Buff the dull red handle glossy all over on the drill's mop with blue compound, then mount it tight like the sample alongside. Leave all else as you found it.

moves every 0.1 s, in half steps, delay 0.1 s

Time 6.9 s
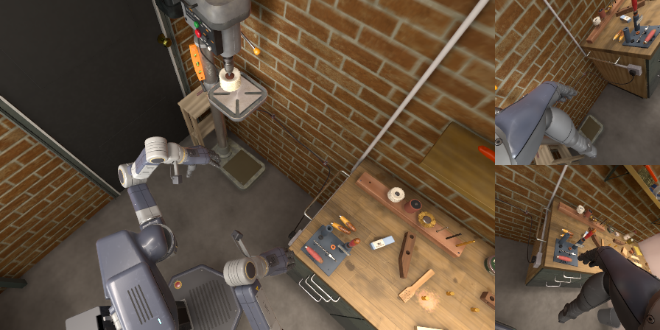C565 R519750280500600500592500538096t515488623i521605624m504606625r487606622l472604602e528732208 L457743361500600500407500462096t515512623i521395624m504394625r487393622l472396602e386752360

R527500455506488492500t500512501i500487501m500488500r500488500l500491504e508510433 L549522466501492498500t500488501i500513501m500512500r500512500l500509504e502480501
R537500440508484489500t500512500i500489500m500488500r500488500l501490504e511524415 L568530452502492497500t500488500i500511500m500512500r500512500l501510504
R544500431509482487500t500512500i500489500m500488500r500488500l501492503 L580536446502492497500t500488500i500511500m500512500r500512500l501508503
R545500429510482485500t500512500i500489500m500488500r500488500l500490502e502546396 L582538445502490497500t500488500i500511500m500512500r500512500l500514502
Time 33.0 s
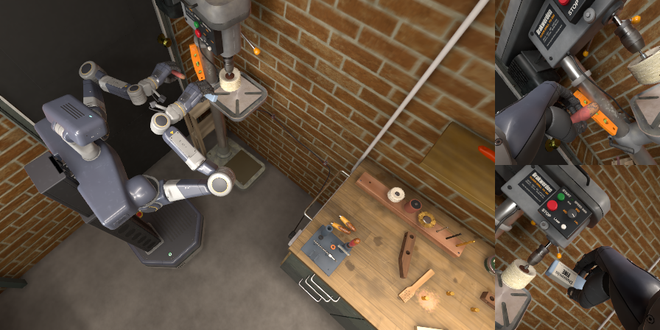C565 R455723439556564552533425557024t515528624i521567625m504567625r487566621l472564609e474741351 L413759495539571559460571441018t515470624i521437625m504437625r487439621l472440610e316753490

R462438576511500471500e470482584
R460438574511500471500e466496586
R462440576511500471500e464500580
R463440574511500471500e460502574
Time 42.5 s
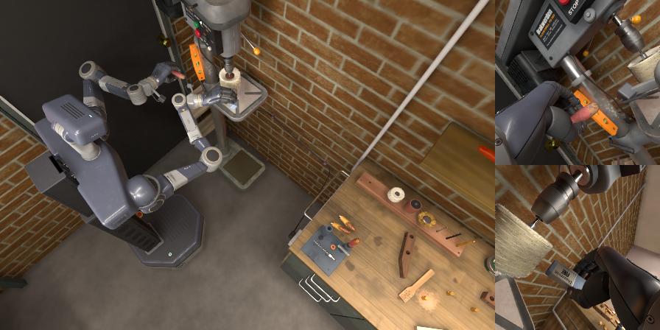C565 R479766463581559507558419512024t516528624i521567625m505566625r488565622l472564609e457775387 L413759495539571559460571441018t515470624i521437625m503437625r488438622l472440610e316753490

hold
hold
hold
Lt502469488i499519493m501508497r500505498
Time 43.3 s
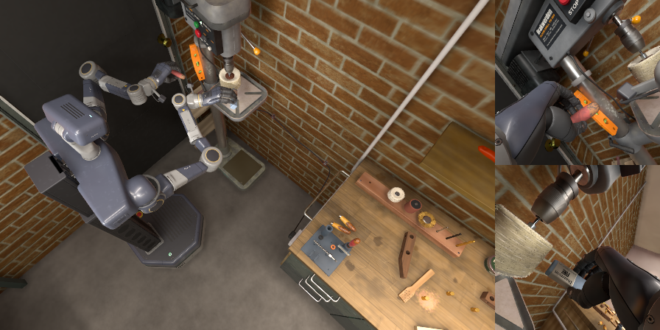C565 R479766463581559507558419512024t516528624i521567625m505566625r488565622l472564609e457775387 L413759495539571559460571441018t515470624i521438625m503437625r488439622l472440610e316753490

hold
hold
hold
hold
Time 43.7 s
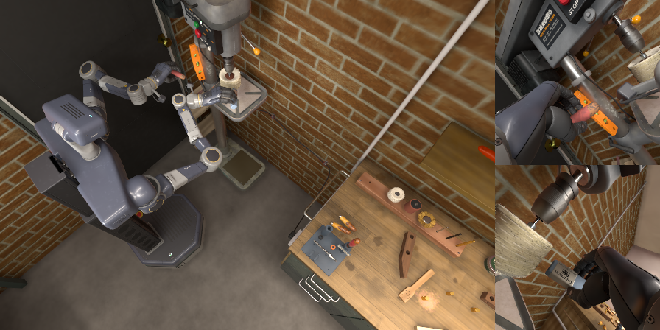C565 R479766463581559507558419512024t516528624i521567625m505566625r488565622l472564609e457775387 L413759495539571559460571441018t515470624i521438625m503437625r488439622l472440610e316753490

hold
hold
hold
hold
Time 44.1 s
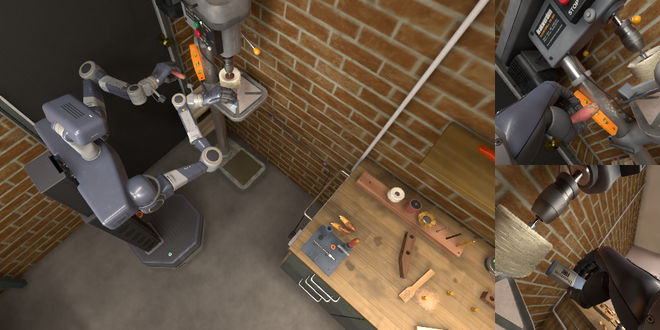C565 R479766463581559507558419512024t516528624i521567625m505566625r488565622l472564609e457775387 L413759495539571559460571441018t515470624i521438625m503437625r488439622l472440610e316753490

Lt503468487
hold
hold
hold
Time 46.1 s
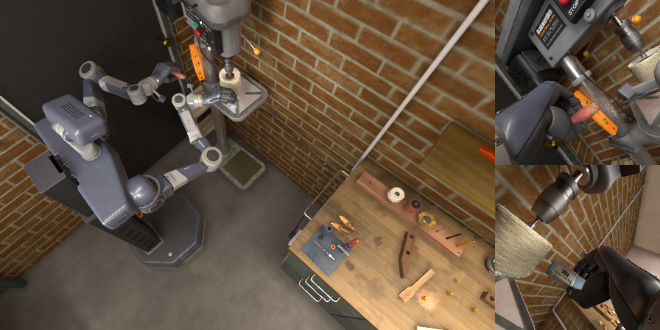C565 R479766463581559507558419512024t517528624i521567625m504566624r489565621l472564609e457775387 L413759495539571559460571441018t516470624i521437625m503437625r488439622l472440610e316753490

hold
Rt501531488m500492497r500497499
hold
hold
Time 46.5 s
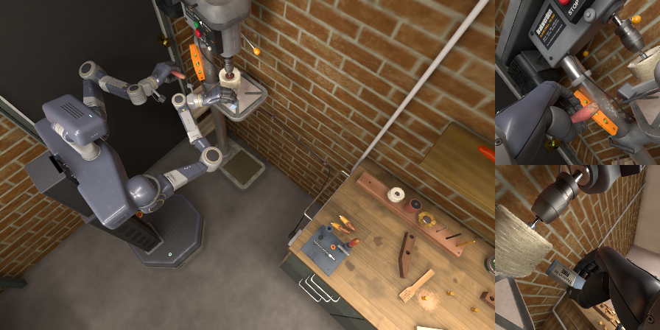C565 R479766463581559507558419512024t517528624i521567625m504566624r489565621l472564609e457775387 L413759495539571559460571441018t516470624i521437625m503437625r488439622l472440610e316753490

hold
hold
hold
Lt501468487m501508497
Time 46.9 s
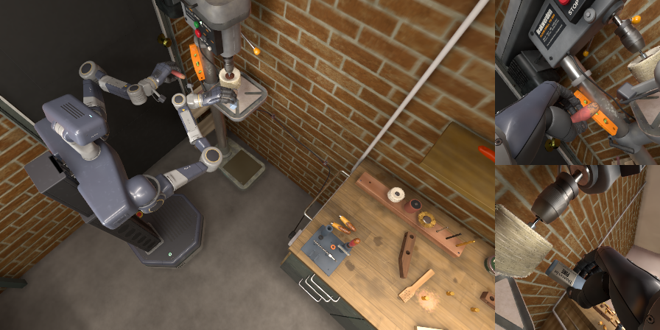C565 R479766463581559507558419512024t517528624i521567625m504566624r488565621l472564609e457775387 L413759495539571559460571441018t516470624i521437625m503437625r488439622l472440610e316753490

hold
hold
hold
hold
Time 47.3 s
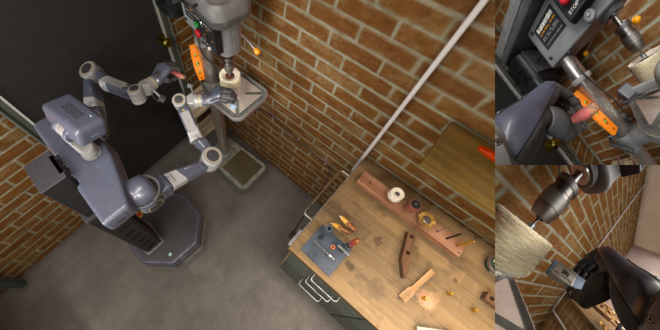C565 R479766463581559507558419512024t517528624i521567625m504566624r488565621l472564609e457775387 L413759495539571559460571441018t515470624i521438625m504437625r488439622l472440610e316753490

hold
hold
hold
hold
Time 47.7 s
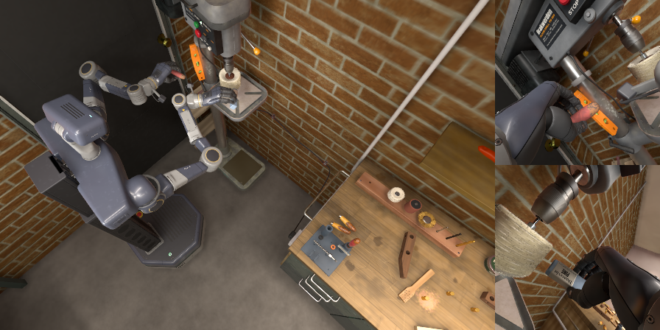C565 R479766463581559507558419512024t517528624i521567625m504566624r488565621l472564609e457775387 L413759495539571559460571441018t515470624i521438625m504437625r488439622l472440610e316753490

hold
hold
hold
hold
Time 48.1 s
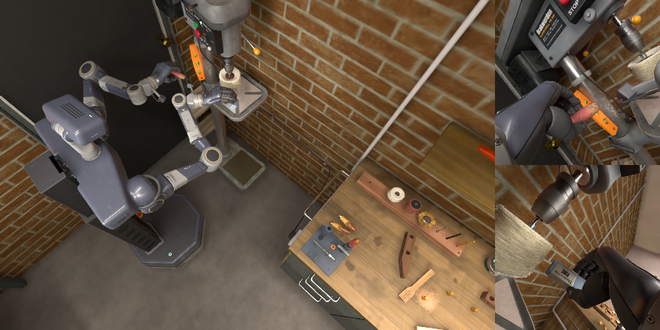C565 R479766463581559507558419512024t517528624i521567625m504566624r488565621l472564609e457775387 L413759495539571559460571441018t515470624i521438625m504437625r488439622l472440610e316753490

hold
hold
hold
Rt500531488i499481493
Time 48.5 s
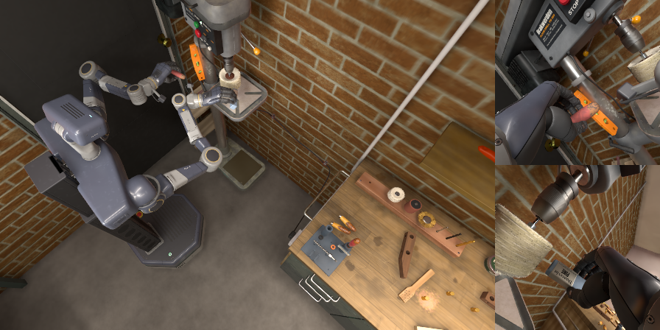C565 R479766463581559507558419512024t517528624i521567625m504566624r488565621l472564609e457775387 L413759495539571559460571441018t515470624i521438625m504437625r488439622l472440610e316753490

hold
hold
hold
hold
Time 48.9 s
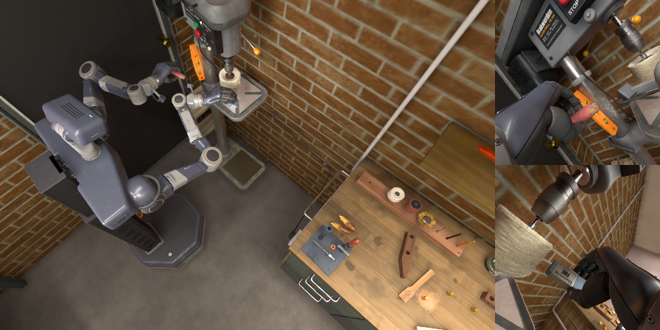C565 R479766463581559507558419512023t516527624i520567625m504566624r488565621l472564609e457775387 L413759495539571559460571441018t515470624i521438625m504437625r488439622l472440610e316753490

hold
hold
hold
hold
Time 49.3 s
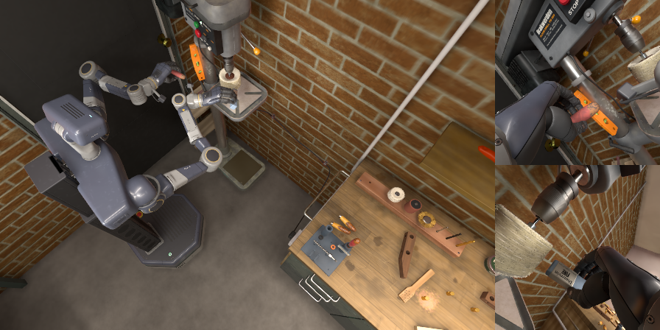C565 R479766463581559507558419512023t516527624i520567625m504566624r488565621l472564609e457775387 L413759495539571559460571441018t515470624i521438625m504437625r488439622l472440610e316753490

hold
hold
hold
R499494502500498500500
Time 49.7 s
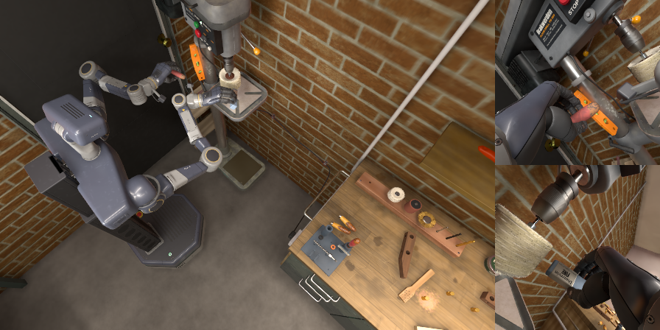C565 R479766463581559507558419512023t516527624i520567625m504566624r488565621l472564609e457775387 L413759495539571559460571441018t515470624i521438625m504437625r488439622l472440610e316753490

R499492509501494498500
R497490515503492500500
R496492517503494500500
R497494515501496498500
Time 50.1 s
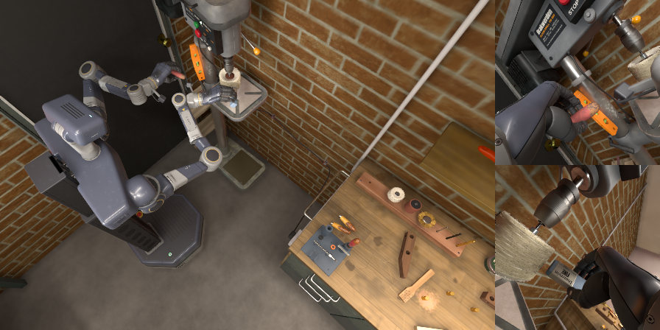C565 R479765465580558511557419513023t516527624i520567625m504566624r488565621l472564609e457774388 L413759495539571559460571441018t515470624i521438625m504437625r488439622l472440610e316753490

R498496510e497494505
R498498506e498494503
R498502503e498496503
R499504502
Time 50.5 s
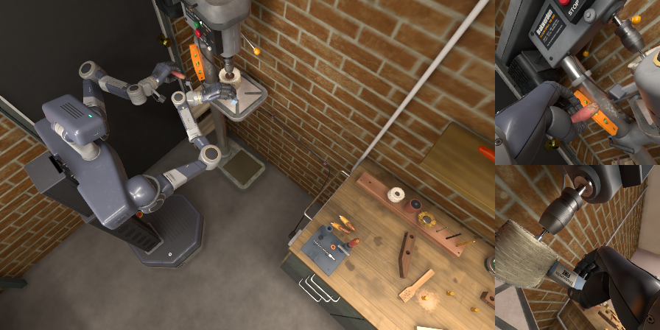C565 R479764468581558512556419514024t514527624i520566625m504566624r488566621l472564609e456773389 L413758495539571559460571441018t515470624i521438625m504437625r488439622l472440610e316752490

R500502500t504531488i500482494
R500502497
R500502497
R501504498
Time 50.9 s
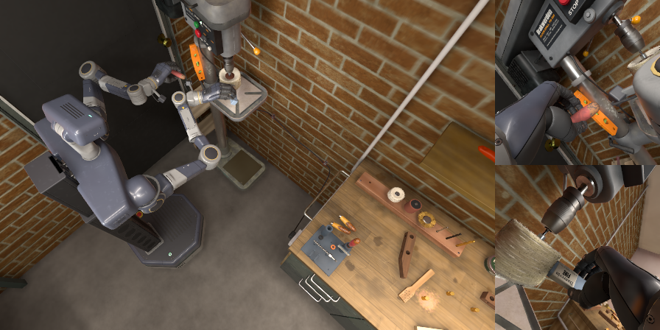C565 R478765469581558512556419514024t515527624i520566625m504566624r488566621l472564609e456773389 L413759495539571559460571441018t515470624i521438625m504437625r488439622l472440610e316753490

R501504498
R498504499
R498504499
R498504499
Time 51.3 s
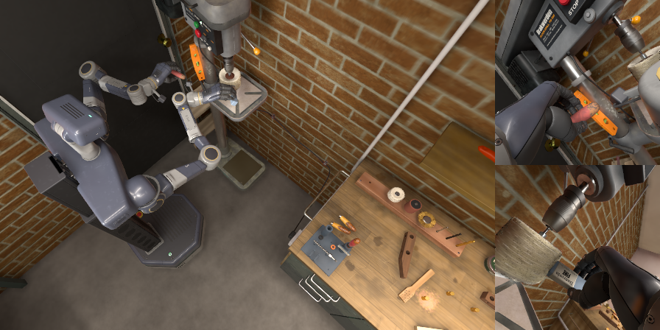C565 R479766468581558512556419514024t515527624i520566625m504566624r488566621l472564609e456774389 L413759495539571559460571441018t515470624i521438625m504437625r488439622l472440610e316753490

R500504500t505532488
R500504500
R500504500
hold
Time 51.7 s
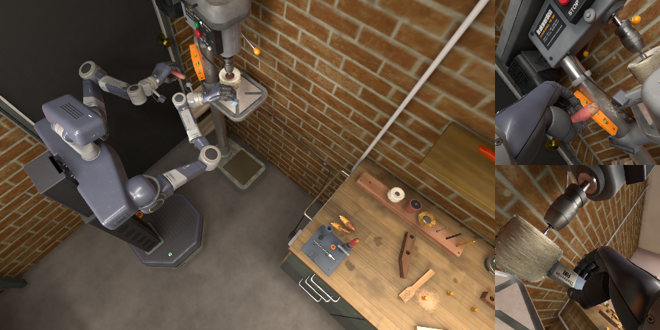C565 R479767468581558512556419514024t515527624i520566625m504566624r488566621l472564609e456775389 L413758495539571559460571441018t515470624i521438625m504437625r488439622l472440610e316753490

hold
R498498499
R498496499
R500494500
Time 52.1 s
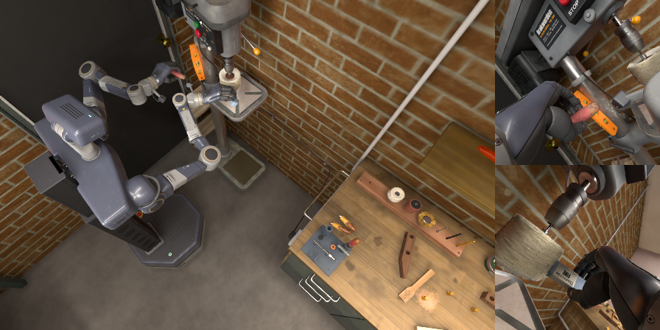C565 R479768468581558512556419514024t515527624i520566625m504566624r488566621l472564609e456775389 L413758495539571559460571441018t515470624i521438625m504437625r488439622l472440610e316753490

R500494500
R500494500t506532488
R500494500
R500492500
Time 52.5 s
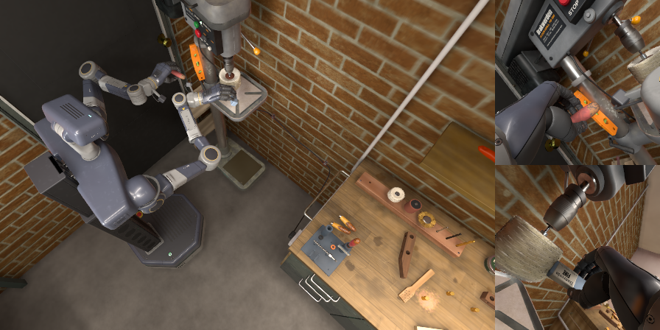C565 R479767468581558512556419514024t515527624i520566625m504566624r488566621l472564609e456774389 L413758495539571559460571441018t515470624i521438625m504437625r488439622l472440610e316753490

hold
R499494502
R499494502
R499494502
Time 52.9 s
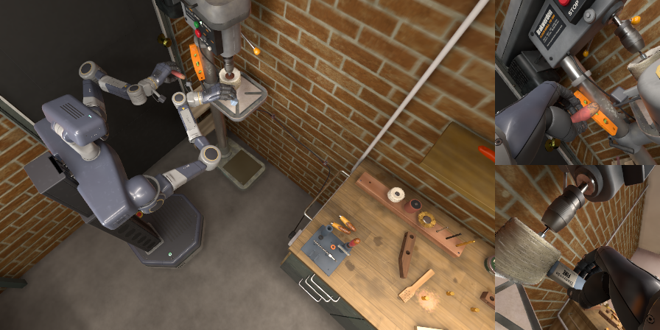C565 R479766468581558512556419514024t515527624i520566625m504566624r488566621l472564609e456774389 L413758495539571559460571442018t515470624i521438625m504437625r488439622l472440610e316753490

R498494499
R500494497
R501496491
R503502482
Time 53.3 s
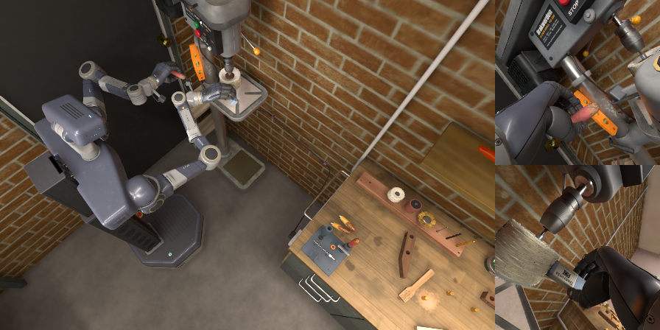C565 R479765468581558512556419514024t515527624i520566625m504566624r488566621l472564609e456773389 L413758495539571559460571441018t515470624i521438625m504437625r488439622l472440610e316753490

R504506473
R503506471
R502504477r500499500
hold
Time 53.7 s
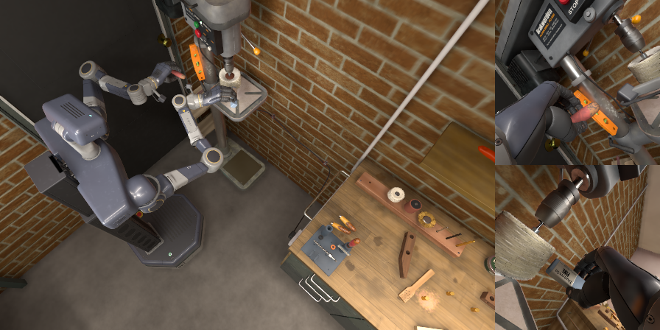C565 R479766464581558512556419514023t518527624i520567625m504565624r489564621l472564609e459775386 L413759495539571559460571441018t515470624i521438625m504437625r488439622l472440610e316753490

R499498494
hold
hold
hold
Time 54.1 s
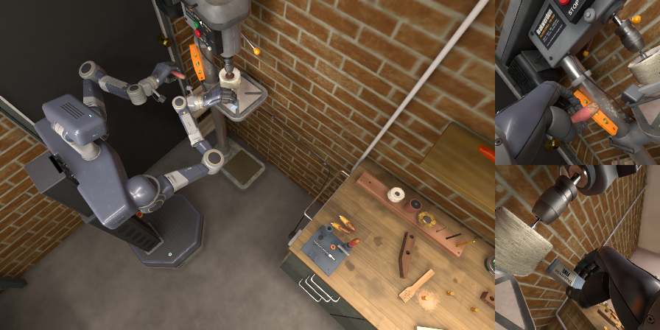C565 R479766463581558512556419514023t518527624i520567625m504565624r488564621l472564609e459776385 L413759495539571559460571441018t515470624i521438625m504437625r488439622l472440610e316752490

Lt502468486
hold
hold
Rt501531488r500498500
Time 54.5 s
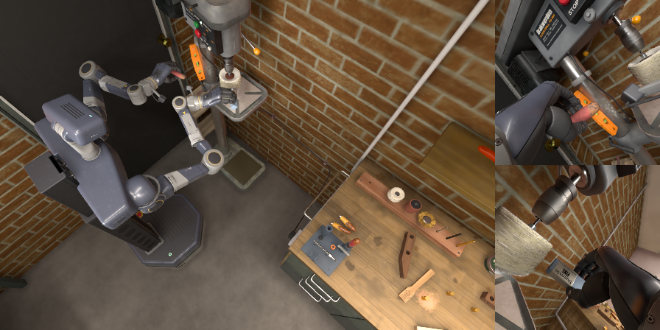C565 R480766463581558512556419514023t518527624i520567625m504565624r488564621l472564609e459776385 L413759495539571559460571441018t515470624i521437625m504437625r488439622l472440610e316752490

hold
hold
hold
hold
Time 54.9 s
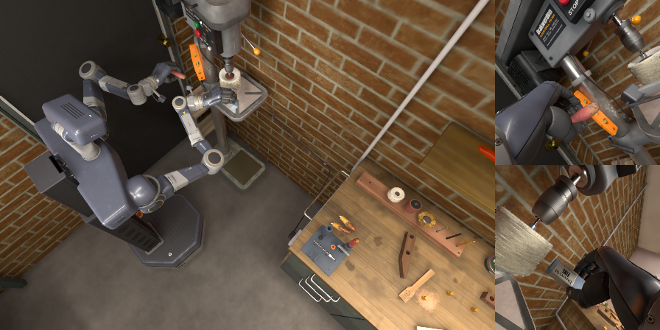C565 R480766463581558512556419514023t518527624i520567625m504565624r488564621l472564609e459776385 L413759495539571559460571441018t516470624i521437625m504437625r488439622l472440610e316752490

hold
hold
hold
hold
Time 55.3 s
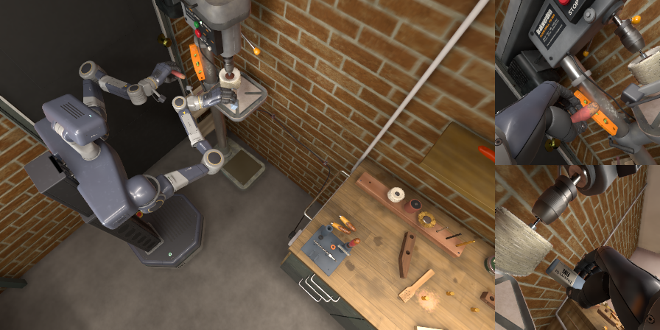C565 R480766463581558512556419514023t518527624i520567625m504565624r488564621l472564609e459776385 L413759495539571559460571441018t516470624i521437625m504437625r488439622l472440610e316753490

hold
hold
hold
Rt500531488r500497499
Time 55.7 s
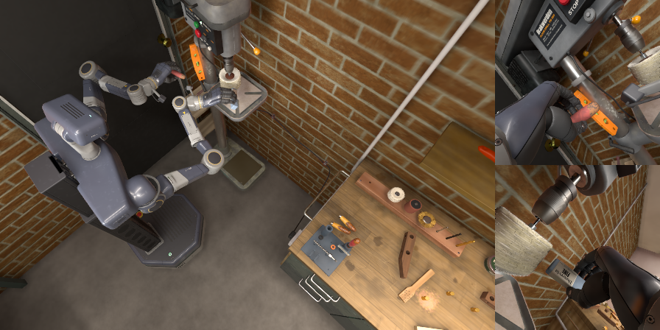C565 R480766463581558512556419514023t518527624i520567625m504565624r488564621l472564609e459776385 L413759495539571559460571441018t516470624i521437625m504437625r488439622l472440610e316753490

hold
hold
hold
hold
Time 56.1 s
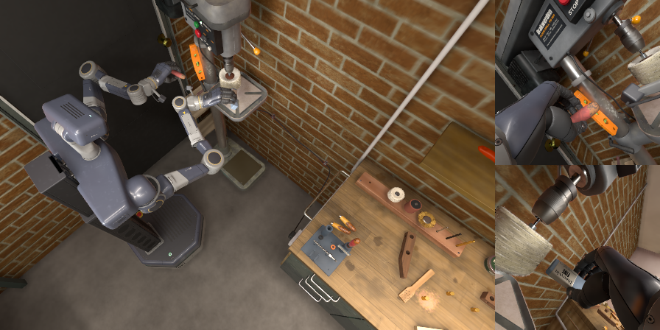C565 R480766463581558512556419514024t517527624i520566625m504566624r488564621l472564609e459776385 L413759495539571559460571441018t516470624i521437625m504437625r488439622l472440610e316752490

hold
hold
hold
hold
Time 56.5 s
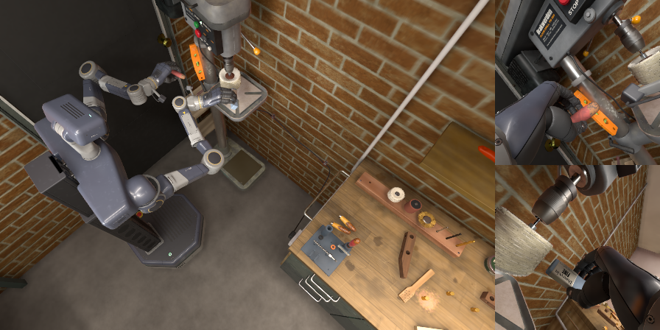C565 R480766463581558512556419514024t517527624i520566625m504566624r488564621l472564609e459776385 L413759495539571559460571441018t516470624i521437625m504437625r488439622l472440610e316752490

hold
hold
hold
hold
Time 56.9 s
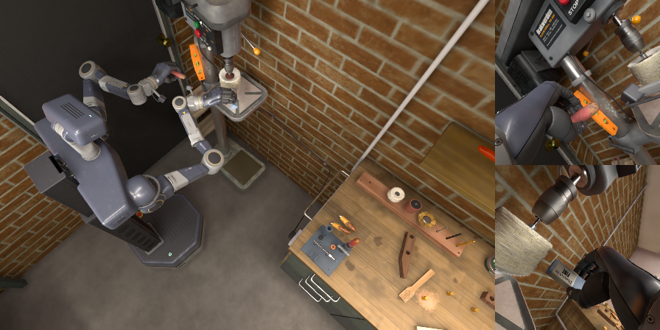C565 R480766463581558512556419514024t517527624i520566625m504566624r488564621l472564609e459776385 L413759495539571559460571441018t516470624i521437625m504437625r488439622l472440610e316752490

hold
hold
hold
hold
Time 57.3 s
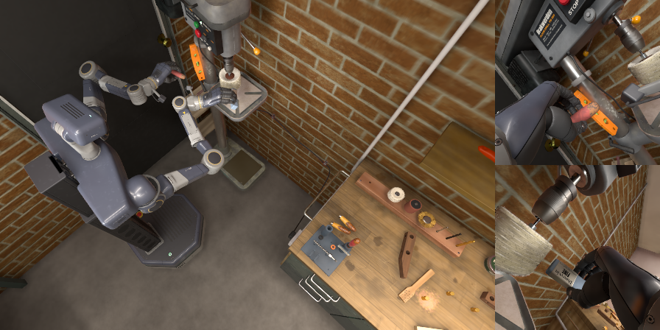C565 R480766463581558512556419514024t517527624i520566625m504566624r488564621l472564609e459776385 L413759495539571559460571441018t516470624i521437625m504437625r488439622l472440610e316752490

hold
hold
hold
hold
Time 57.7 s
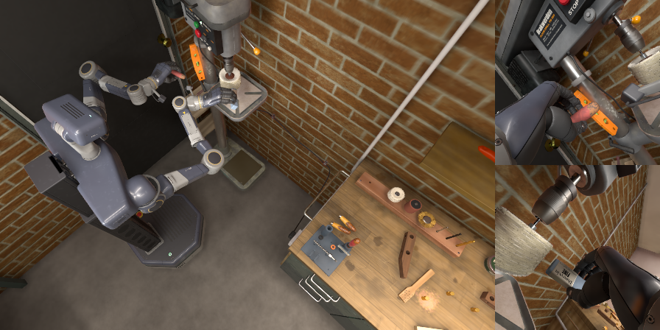C565 R480766463581558512556419514024t517527624i520566625m504566624r488564621l472564609e459776385 L413759495539571559460571441018t516470624i521437625m504437625r488439622l472440610e316752490

hold
Rt499531488
hold
hold
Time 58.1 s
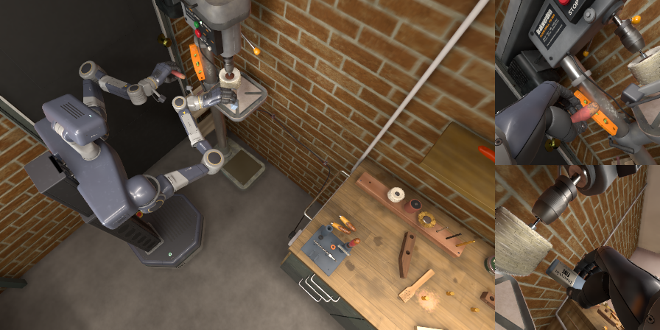C565 R480766463581558512556419514024t517527624i520566625m504566624r488564621l472564609e459776385 L413759495539571559460571441018t516470624i521437625m504437625r488439622l472440610e316752490

hold
hold
hold
hold
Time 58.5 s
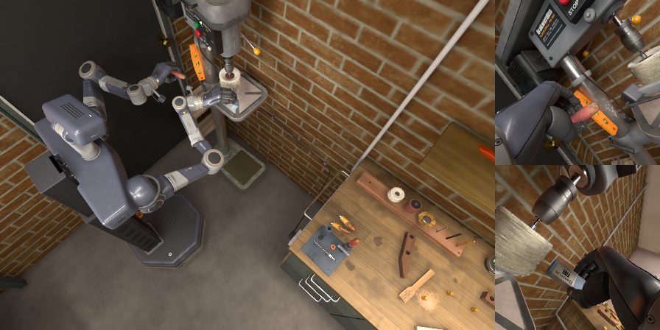C565 R480766463581558512556419514024t516527624i520566625m504566624r488565621l472564609e459776385 L413759495539571559460571441018t516470624i521437625m504437625r488439622l472440610e316752490

Lt502469487m501509496r500505498
hold
hold
hold
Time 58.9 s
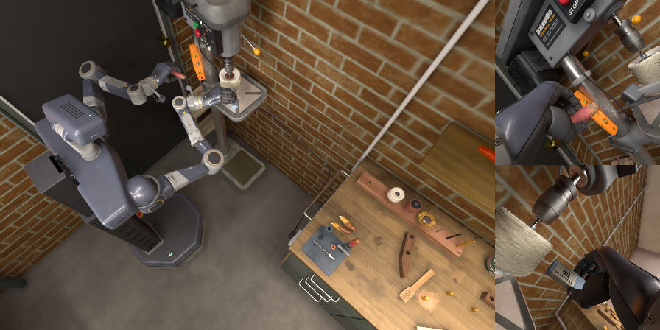C565 R480766463581558512556419514024t516527624i520566625m504566624r488565621l472564609e459776385 L413759495539571559460571441018t516470624i521437625m504437625r487439621l472440610e316753490

hold
hold
hold
R500500497499496504500
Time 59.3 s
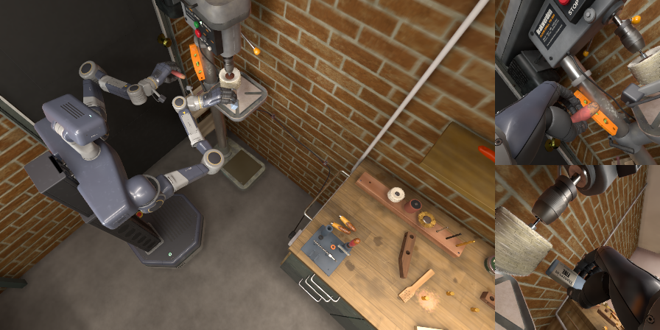C565 R480766463581558512556419514024t516527624i520566625m504566624r488565621l472564609e459776385 L413759495539571559460571441018t516470624i521437625m505437625r487440621l472440610e316753490

R502502497498494510500
R503506495492492519500
R506510495490488525500e511496488
R506510495488486528500
